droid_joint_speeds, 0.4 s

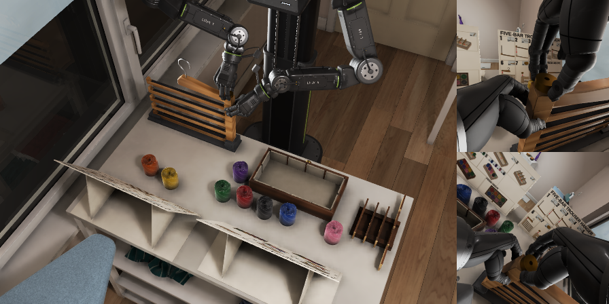R joints 95 19 -121 125 41 -79 120, 415 -19 273, 0 0 -100, 100 0 0, 24, tips 12 21 104, 21 56 106, 6 58 106, -8 36 47, -18 35 43. L joints 15 35 -56 115 12 -36 87, 418 -18 210, 0 -77 -64, -100 0 0, 21, tips 11 -20 104, 18 -54 106, 5 -54 105, -9 -36 47, -19 -35 42. Torso joints 937. Base. Camera 1435 551 1463, -53 -30 -79, -46 89 -4

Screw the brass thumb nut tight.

[0.05, 0.02, -0.06, 0.02, -0.05, 0.13, -0.09, 0.55, 0.000, -0.013, 0.000, -0.001, 0.026, -0.001, -0.003, 0.010, -0.002, 0.000, -0.003, 0.008, 0.002, -0.005, 0.013, 0.00, 0.00, 0.00, -0.01, 0.00, 0.01, 0.00, 0.92, 0.000, 0.000, 0.000, 0.000, 0.000, 0.000, 0.000, 0.000, 0.000, 0.000, 0.000, 0.000, 0.000, 0.000, 0.000, 0.002, 0.000, 0.000, 0.000]
